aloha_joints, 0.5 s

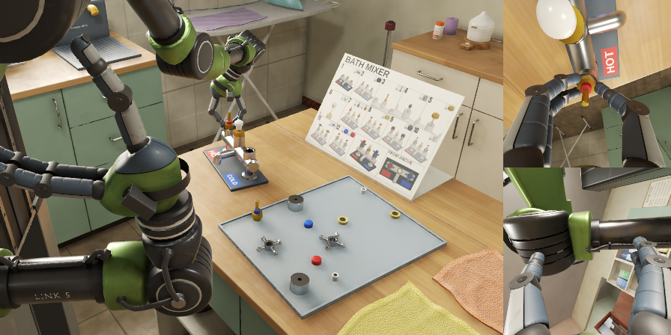R joints 2 -44 135 0 95 0, 76 -219 1464, -72 3 69, -69 2 -72, 126, tips 0 -75 146, 12 74 147, -12 74 147. L joints 59 32 49 -33 -100 -61, 306 709 972, 4 0 -100, -100 2 -4, 18, tips 0 18 145, 12 -18 147, -12 -16 146. Torso joints 843. Base. Camera 219 -660 1666, 10 84 -53, 99 -11 0
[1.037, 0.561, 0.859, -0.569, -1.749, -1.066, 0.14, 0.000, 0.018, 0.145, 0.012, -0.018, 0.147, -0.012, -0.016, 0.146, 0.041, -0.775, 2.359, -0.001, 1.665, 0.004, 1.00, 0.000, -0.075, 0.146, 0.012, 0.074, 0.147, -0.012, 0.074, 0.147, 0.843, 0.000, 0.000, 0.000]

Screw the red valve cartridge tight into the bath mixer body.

[1.052, 0.297, 1.272, -0.501, -1.109, -2.250, 0.02, 0.000, 0.001, 0.138, 0.012, -0.002, 0.141, -0.012, -0.005, 0.142, 0.048, -0.775, 2.358, 0.000, 1.665, 0.011, 1.00, 0.000, -0.075, 0.146, 0.012, 0.074, 0.147, -0.012, 0.074, 0.147, 0.843, 0.000, 0.000, -0.001]
